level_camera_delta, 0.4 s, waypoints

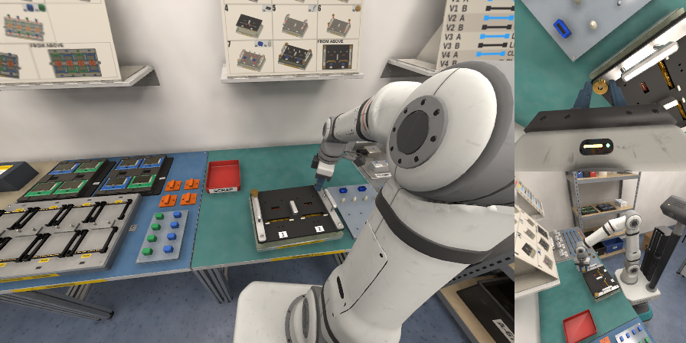R 231 469 435, 1 100 0, -40 1 -92, 32. Base. Camera 549, 0 68 73, 100 0 0

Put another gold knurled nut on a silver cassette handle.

R500492500500500500509
